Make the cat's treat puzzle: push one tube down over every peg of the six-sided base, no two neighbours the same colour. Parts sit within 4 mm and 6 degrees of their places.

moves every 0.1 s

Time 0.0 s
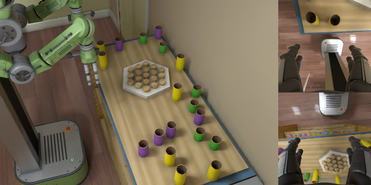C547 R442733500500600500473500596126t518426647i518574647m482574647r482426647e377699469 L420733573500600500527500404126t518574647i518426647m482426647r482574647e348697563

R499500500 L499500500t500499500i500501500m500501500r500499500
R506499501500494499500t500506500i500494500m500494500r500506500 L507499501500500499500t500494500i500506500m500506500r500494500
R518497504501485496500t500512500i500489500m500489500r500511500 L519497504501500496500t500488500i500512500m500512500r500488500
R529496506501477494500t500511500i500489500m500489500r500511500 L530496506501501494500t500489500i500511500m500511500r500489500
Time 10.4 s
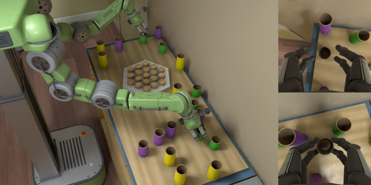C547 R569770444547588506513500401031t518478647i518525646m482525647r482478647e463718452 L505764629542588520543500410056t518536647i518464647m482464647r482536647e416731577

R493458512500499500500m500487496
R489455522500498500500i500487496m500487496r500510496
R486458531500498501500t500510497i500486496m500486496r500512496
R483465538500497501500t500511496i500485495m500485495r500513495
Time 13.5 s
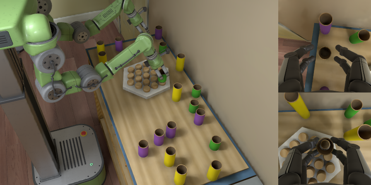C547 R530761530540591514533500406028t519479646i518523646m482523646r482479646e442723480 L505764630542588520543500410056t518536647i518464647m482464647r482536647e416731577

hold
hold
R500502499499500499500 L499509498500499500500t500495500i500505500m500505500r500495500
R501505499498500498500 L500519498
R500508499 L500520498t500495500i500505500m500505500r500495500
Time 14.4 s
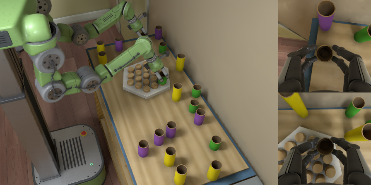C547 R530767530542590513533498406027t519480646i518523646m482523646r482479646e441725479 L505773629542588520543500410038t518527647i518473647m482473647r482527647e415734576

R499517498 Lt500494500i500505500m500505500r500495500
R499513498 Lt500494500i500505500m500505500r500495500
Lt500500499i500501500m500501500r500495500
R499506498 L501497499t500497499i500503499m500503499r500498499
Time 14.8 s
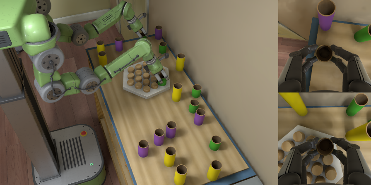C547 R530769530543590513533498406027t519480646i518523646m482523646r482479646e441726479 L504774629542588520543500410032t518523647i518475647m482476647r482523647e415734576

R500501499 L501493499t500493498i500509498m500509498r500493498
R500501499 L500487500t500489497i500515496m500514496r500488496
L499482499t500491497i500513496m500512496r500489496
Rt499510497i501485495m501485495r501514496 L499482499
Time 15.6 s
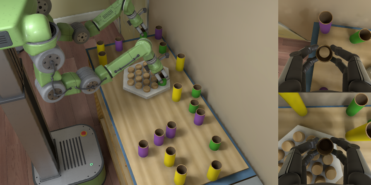C547 R530769530542590513533498406027t519479646i518523646m482523646r482478646e441726479 L505765629542588520543500410029t519522647i518477647m482477646r482522646e416731577

Ri501485496m501485495r501514496
Ri501485495m501485495r501514496
hold
L500500499
Ri501485495m501485495r501514496 L501500499
Ri501485495m501485495r501514496
Ri501485495m501485495r501514496
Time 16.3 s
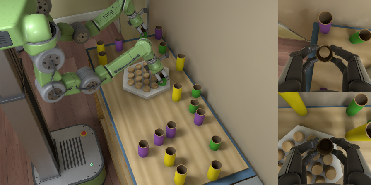C547 R530769530542590513533498406027t519479646i518523646m482523646r482478646e441726479 L505765629542588520543500410029t519522647i518477647m482477646r482522646e416731577

Ri501485495m501485495r501514496
Ri501485495m501485495r501514496
R499501499t500505498i501492498m501492498r501507498 L499496498
Rt500501500i500499500m500499500r500501500 L500492495
R499500499t500499500i500501500m500501500r500499500 L501488488501501500500
Rt500499500i500501500m500501500r500499500 L503485476501503500500
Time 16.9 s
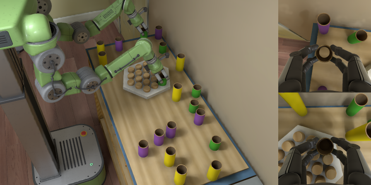C547 R530768530542590513533498406030t519478647i518524647m482524646r482477646e441726479 L505763627542588520543500410029t519522647i518477647m482477646r482522646e416731576

R499498498t500498500i500502500m500502500r500498500 L505484466500504500500
R499495498t500497500i500502500m500502500r500497500 L506485459500504501500
R500487499t500490500i500509500m500509500r500491500 L507488456500505501500
R500477500t500486499i500511500m500511500r500488500 L507490455500505500500
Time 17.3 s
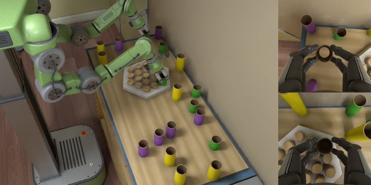C547 R530766529542590513533498406039t519473647i518528647m482528647r482473646e441725479 L508757610543588518537501407029t519522647i518477647m482477646r482522646e416730570

R502472499t500490500i500508500m500508500r500491500 L506492455500505500500
R507472496t500496500i500504500 L506493456500505501500
R518475492500501500500 L507495455499505501500
R531482488500502499500 L508496455499505500500
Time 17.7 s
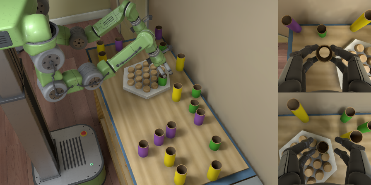C547 R534755528542590513533498406056t519463647i518536647m482536646r482464646e445720481 L512754590544589515530501405029t519522647i518477647m482477646r482522646e417730563

R541488484501503499500 L508497455500506501500
R543494483501503499500 L507498455500506501500
R543498482501503499500 L506499455500505500500
R543501482501503498500 L506500455500505500500
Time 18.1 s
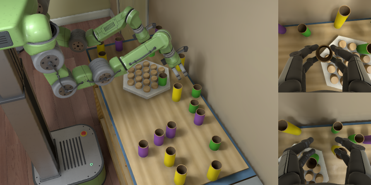C547 R553752521543590512529499404057t519463647i518536647m482536646r482464646e458714482 L515753571544589512522502403029t519522647i518477647m482477646r482522646e418730557

R542505483501503498500 L506502456500505500500
R541511484501503498500 L506505456499505501500
R535515487501503498500 L506509462499505501500
R524519491 L504512473
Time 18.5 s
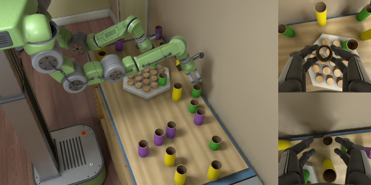C547 R572756514545589510524499403057t519463647i518536647m482536646r482464646e471709481 L519756552544590509515502401029t519522647i518477647m482477646r482522646e420729551

R512519495501501499500 L501514484500502500500
R503514498 L499512494
R498509500 L498509499
R497505501 L498505501499500499500
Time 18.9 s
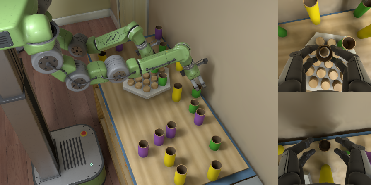C547 R575763513545589511523500403057t519463647i518536647m482536646r482464646e473710481 L519761548544590508513502401029t519522647i518477647m482477646r482522646e420731549

R498503501 L499502501
hold
R499500500
hold
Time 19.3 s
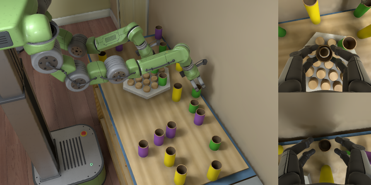C547 R575764513545588511523500403057t519463647i518536647m482536646r482464646e473711481 L520762548544590507513501401029t519522647i518477647m482477646r482522646e419732550

hold
hold
hold
R498498501 L498499501
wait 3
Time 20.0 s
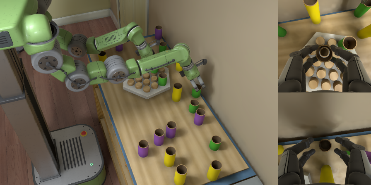C547 R575764513545588511523500403057t519463647i518536647m482536646r482464646e473711481 L519762548544589507513502401029t519522647i518477647m482477646r482522646e419732550

R498510500t500505500i500495500m500495500r500505500 L499502500
R498520500500500499500 L498506501
R498521500t500505500i500495500m500495500 L498509501
R499516500t500505500i500495500m500495500r500505500 L499510500
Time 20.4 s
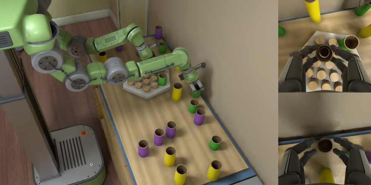C547 R575770513546588511523500403048t519468647i518531647m482531647r482468646e473713481 L519765548544590507513502401029t519522647i518477647m482477646r482522646e418733550

R499511500t500505500i500495500m500495500 L499511500
R499506500t500505500i500495500m500495500r500504500 L498513500i501512496m501511497r501490497
Rt500505500i500495500m500495500r500504500 L497516500500500501500i501513496m501512497r501489497
R499500500t500505500i500495500m500495500r500504500 L497516501t499490497i501515495m501514496r501487496
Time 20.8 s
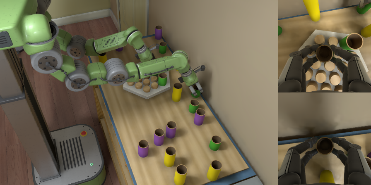C547 R575774513546588511523500403035t519474647i518526647m482526647r482473646e473714481 L519769548544589507513502401029t519521646i518477646m482477646r482522646e417734550

Rt500505500i500495500m500495500r500504500 L498512501t499489497i501516495m501515495r501486496
Rt499500500i500499500m500501500r500504500 Li501516495m501515495r501486496
R500497500m500501500r500504501 L498507501
R500493500t500504499i500496499m500496499r500502500 L498503500
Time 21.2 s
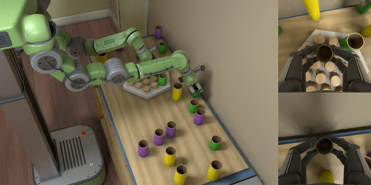C547 R574774513546588511523500403034t518475647i518525647m482525647r482476647e473714481 L519769548545589507513501401028t519521646i518477646m482478646r482522646e417734550

R500487500t500509498i500490497m500488497r500506498 L498503500
R499482501t500510497i500487496m500486496r500509496 L498503500
R498482500
R498486500m500489497r500509497
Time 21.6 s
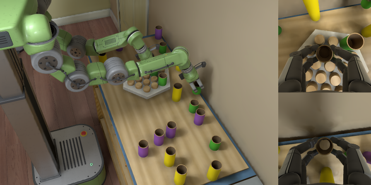C547 R575767513546588511523500403029t519477647i518523646m482523646r482477646e472713481 L519769548544589507513501401028t518521647i518477646m482478646r482522646e418734550

R499492500
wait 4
L498502500t500491497i500511497m500511497r500489497
Lt500497499i500504499m500504499r500496499
L498501501t500501500i500499500m500499500r500501500
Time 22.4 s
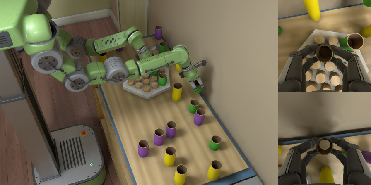C547 R575766513546588511523500403029t519477647i518523646m482523646r482478646e472712481 L519769548544590507513501401030t519522647i518476646m482477646r482522646e418734550

R499498500 L498500501t500501500i500499500m500499500r500501500
R499493500 L498498500t500502500i500499500m500499500r500502500
R497485501500499500500 L499493500t500502500i500498500m500498500r500502500
R490474502e496490500 L499481500t500506500i500495500m500494500r500505500e503498500
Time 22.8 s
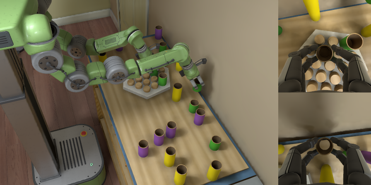C547 R574761513546588511524500403029t519477647i518523646m482523646r482478646e472711481 L519767548543590507513502401035t519525647i518474647m482475646r482525646e418734550

R482466504500499500500 L499470502t500511500i500489500m500489500r500511500
R472466506499498501500 L501469510500499500500t500510500r500510500
R463470508499497501500t500510497i500487496m500487496r500511497 L505473522500497500500i500494500r500507500
R458478511499496501500i500485495m500485495r500513496 L509480536500496499500m500497500
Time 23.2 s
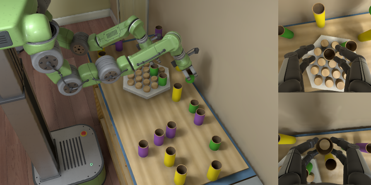C547 R561747516545588513528500404029t519477647i518522646m482523646r482478646e464710480 L521754555544589508516501401055t519536647i518464647m482465646r482535646e422730551

R454485512499496502500t500511496m500484495 L513487547500495499500
R452491513499496502500 L514493552500495499500r500501500
R452496512499495502500 L514496553500494499500
R451500512499495502500 L513500552500494499500
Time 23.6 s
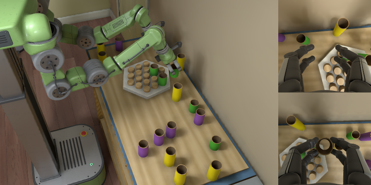C547 R543744521543589514533499406028t519478646i518522646m482522646r482478646e451714479 L526752575544589511523501403056t519536647i518464647m482464646r482536646e428726559

R451504511499496502500 L513503551500494499500
R451508511500496502500 L513508551500494498500
R452512511500496502500 L513512549501495498500
R455517511499496502500e474517493 L510517538501496499500e506496510
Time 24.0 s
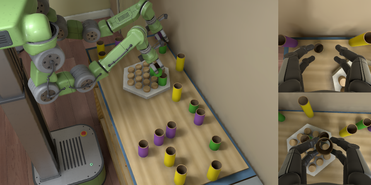C547 R520748526541590517540499408028t519478646i518522646m482522646r482478646e436719476 L533756600544589515532500405056t519536647i518464647m482464646r482536646e434722568

R459522510499496502500 L507520526500497499500e505496510
R469525507499497502500 L503517512
R481525503 L500512502
R491520501500499501500 L499508498
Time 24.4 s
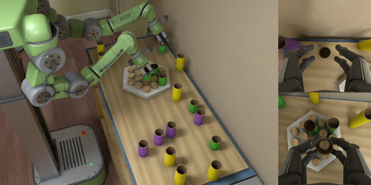C547 R509758529539591517543499410028t519478646i518522646m482522646r482478646e428726473 L534763605544589515533500406056t519536647i518464647m482464646r482536646e435722571

R497513500 L499504499
R499508499
R499504499 L499500499
hold
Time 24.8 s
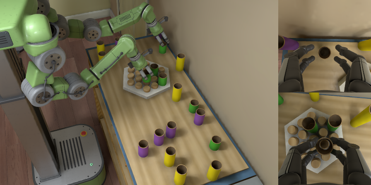C547 R509762529538591517543499410028t519478646i518522646m482522646r482478646e427728472 L535764605544588515533500406056t519536647i518464647m482464646r482536646e435722571

R499500500
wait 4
R499500499
R500500499 L499499499
hold
hold
R499499499
Rt500511497r499514495
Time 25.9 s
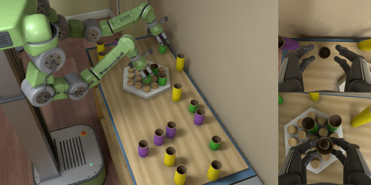C547 R509762529538591517543499410028t519478646i518522646m482522646r482478646e427728472 L535764604544588516533500406056t519536647i518464647m482464646r482536646e434722571

R499501500
R498504500
R498507500
R499509500
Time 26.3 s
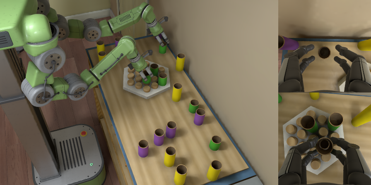C547 R509764529538591517543499410028t519478647i518522646m482522646r482478646e426728472 L535764604544588516533500406056t519536647i518464647m482464646r482536646e434722571

R500511500
R499512499
R498514499
R498516499
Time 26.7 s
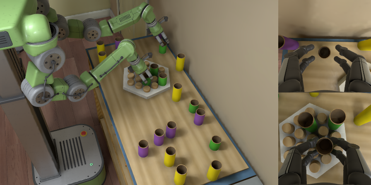C547 R509769529539590518543499410028t519478646i518522646m482522646r482478645e426730471 L534764604544588516533500406056t519536647i518464647m482464646r482536646e434722571

R499514499
R498511498
R499509499
R499504499
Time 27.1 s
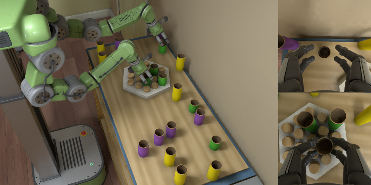C547 R509769529539590518544499410028t520478646i518522646m482522646r482478645e426731471 L534764604544588516533500406056t519536647i518464647m482464646r482536646e435722571

R499502499
R499502499
hold
R499502499
hold
Rt499505498i500492498m500493498r500507498
R499501499t500501500i500499500m500499500r500501500
Rt500499500i500501500m500501500r500499500
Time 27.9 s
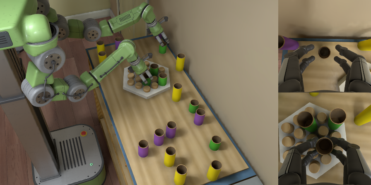C547 R509769529538591518543499410031t520476647i518523646m482523646r482477646e426730471 L534764604544588516533500406056t519536647i518464647m482464646r482536646e435722571

R499500499t500499500i500501500m500501500r500499500
R499498499t500498500i500502500m500502500r500498500
R499495500t500498500i500502500m500503500r500497500
R499488500t500491500i500509500m500509500r500490500
R499477499t499489500i500511500m500511500r500488501
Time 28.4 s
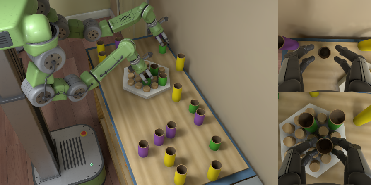C547 R509766529538591517543499410039t520472647i518527646m482527646r482472646e426730472 L535764604544588515533500406056t519536647i518464647m482464646r482536646e435722571

R500472495r500492501
R503474490500501500500m500505500
R506478479500502500500r500499500
R511482465500503499500r500499500
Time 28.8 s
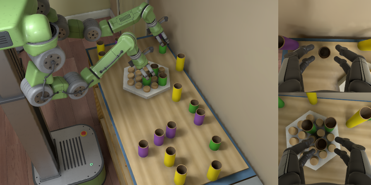C547 R510755524539591517542499409056t519464647i518536646m482536646r482465647e427726471 L534764604544588515533500406056t519536647i518464647m482464646r482536646e434722571

R514486456500503499500
R514489452500503499500e501503490 Le501498500
R514492452500504499500
R515494453500504499500
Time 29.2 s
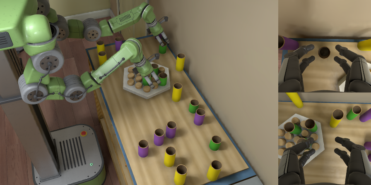C547 R517751504541590516538499407056t519464647i518536646m482536646r482464647e427726466 L534764604544588515533500406056t519536647i518464647m482464646r482536646e434722571

R515495453500504499500
R515497452500504499500
R515498452500504499500
R515499452500504499500
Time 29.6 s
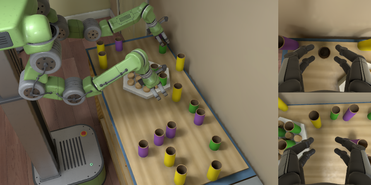C547 R524749483543589515533500405056t519464647i518536646m482536646r482464647e428726463 L535764604544588515533500406056t519536647i518464647m482464646r482536646e434722571

R515500452500504499500
R514502452500504499500
R514504453500504499500
R514506454500504499500
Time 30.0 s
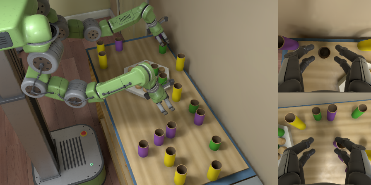C547 R531750462544589513527501404056t519464647i518536646m482536646r482464647e433726458 L535764604544588515533500406056t519536647i518464647m482464646r482536646e434722571

R513510460500503499500
R509514469500503499500
R505515481
R501512493
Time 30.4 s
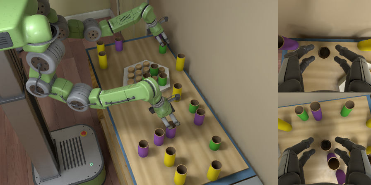C547 R536756448545588512524501403056t519464647i518536646m482536646r482464647e436727455 L535764604544588516533500406056t519536647i518464647m482464646r482536646e434722571

R499509499
R499505501
R499502501
R499500501
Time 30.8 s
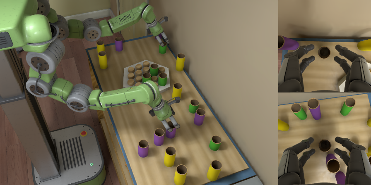C547 R536759448546588511523501403056t519464647i518536646m482536646r482464647e436728455 L535764604544588516533500406056t519536647i518464647m482464646r482536646e434722571

hold
hold
R498509500499500499500t500503500i500497500m500497500r500503500
R498519500t500505500i500495500m500495500r500505500
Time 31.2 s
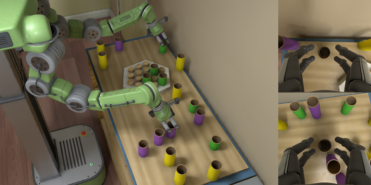C547 R536762448546588511524500403053t519465647i518535646m482535646r482465647e435729455 L535764604544588516533500406056t519536647i518464647m482464646r482536646e434722571

R499520500t500505500r500505500
R499516500t500505500i500495500m500495500r500505500
R499511500t500506500i500495500m500495500r500505500
R499507500t500506500i500495500m500495500r500505500
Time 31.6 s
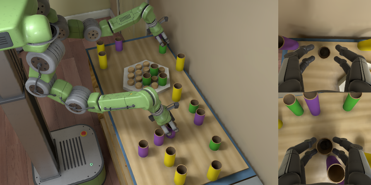C547 R536769448546588511523500403040t519472647i518529646m482529646r482471647e433732455 L535764604544588516533500406056t519536647i518464647m482464646r482536646e434722571

Rt500506500i500495500m500495500r500505500 L499499500
Rt500506500i500495500m500496500r500505500
Rt500506500i500495500m500496500r500505500
R499498500t500500499i500500501m500501500r500505500
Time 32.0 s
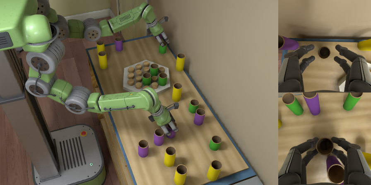C547 R536769448546588511523500403032t519478647i518525647m482526647r482476647e433732456 L535764604544588516533500406056t519536647i518464647m482464646r482536646e435722571

R499492500t500504499i500496499m500495499r500505499
R498485502t500508498i500489497m500489497r500509497
R497479510t500508497i500488496m500487496r500510496
R495474521500499501500t500507498
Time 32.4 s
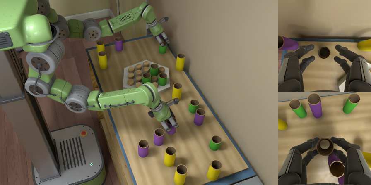C547 R535762451546588511524499403028t519480646i518523646m482525646r482477646e433730456 L535764604544588516533500406056t519536647i518464647m482464646r482536646e435722571

R493474533500497501500t500506498
R491476543500497501500i500490497m500488497r500510497
R490479548500497501500i500491497m500489497e499491511
R490481549500496501500e499490511 Le501501500
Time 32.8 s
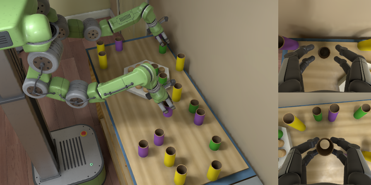C547 R532752470545589512528499404027t519479646i518523646m482524646r482477646e433727460 L535764604544588516533500406056t519536647i518464647m482464646r482536646e434722571

R490483549500496501500t499507498i500490497m500488497r500511497
R490485549500496501500i500491498m500489497
R491484549500496500500t500506498m500490497r500510497
R490487549500497501500t500506498
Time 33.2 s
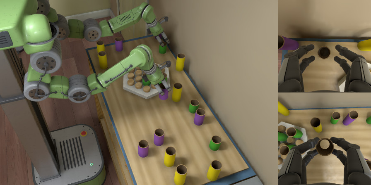C547 R528746492543589514533499406027t519480646i518523646m482524646r482477646e433724465 L535764604544588516533500406056t519536647i518464647m482464646r482536646e435722571

R490488550500497501500
R490488550500496501500
R490490551501496501500
R490492551501496501500
